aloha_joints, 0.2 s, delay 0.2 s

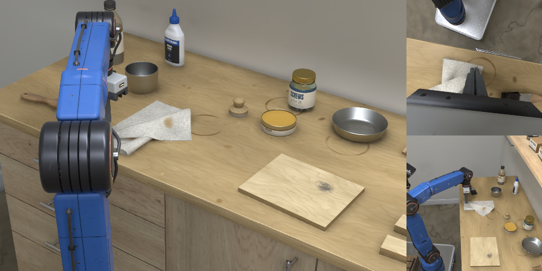R joints -48 -10 103 0 88 36, 560 247 19, -1 -1 -100, -21 98 -1, 2. Camera -310 -912 895, 62 59 -52, 69 -72 2
[-0.835, -0.177, 1.793, -0.003, 1.539, 0.621, 0.02]

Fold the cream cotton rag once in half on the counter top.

[-0.834, -0.177, 1.783, -0.001, 1.548, 0.620, 0.17]
